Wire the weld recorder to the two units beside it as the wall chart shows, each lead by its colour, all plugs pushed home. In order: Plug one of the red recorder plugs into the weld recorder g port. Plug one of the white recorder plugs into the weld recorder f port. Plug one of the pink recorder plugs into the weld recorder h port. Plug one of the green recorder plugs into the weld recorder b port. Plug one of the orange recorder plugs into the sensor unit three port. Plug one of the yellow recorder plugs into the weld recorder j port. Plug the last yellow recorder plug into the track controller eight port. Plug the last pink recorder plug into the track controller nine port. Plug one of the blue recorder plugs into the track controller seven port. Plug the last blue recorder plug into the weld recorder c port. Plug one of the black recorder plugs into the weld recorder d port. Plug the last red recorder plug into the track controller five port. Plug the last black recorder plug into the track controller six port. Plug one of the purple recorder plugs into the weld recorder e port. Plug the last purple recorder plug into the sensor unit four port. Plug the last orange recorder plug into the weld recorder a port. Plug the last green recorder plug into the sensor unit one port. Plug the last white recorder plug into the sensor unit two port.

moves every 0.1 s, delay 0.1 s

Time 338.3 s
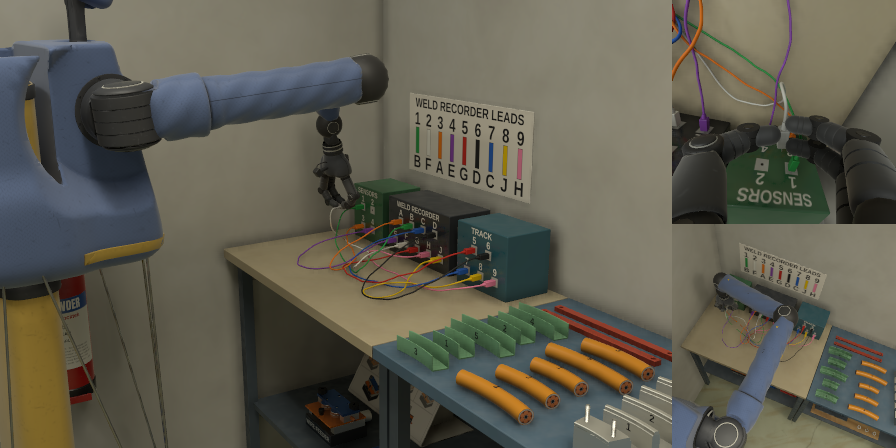C515 R502651866514597517437496578005t500485659i515511660m485513661e511544748

R525510506
R525511509
R519508510
R510504506
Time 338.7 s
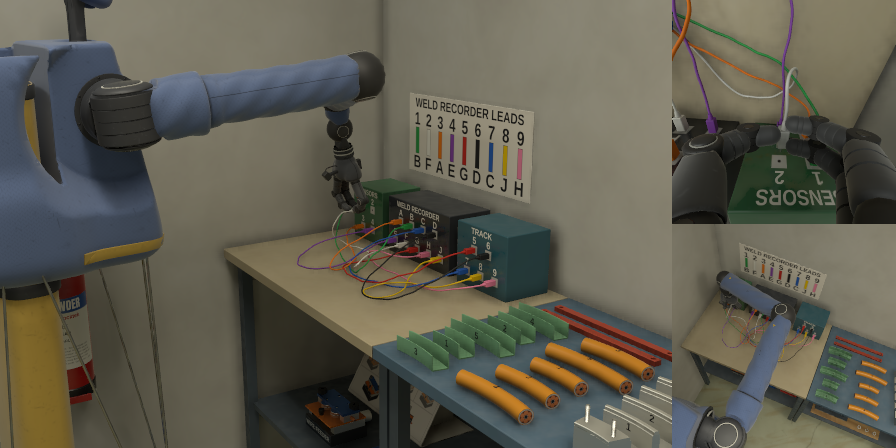C515 R512655868516598515447495585005t500485659i515511660m485513661e510543750

hold
R499499500500500499500t500515490i500490494m500485492
Rt500514492i500491495m500487493
R499499500
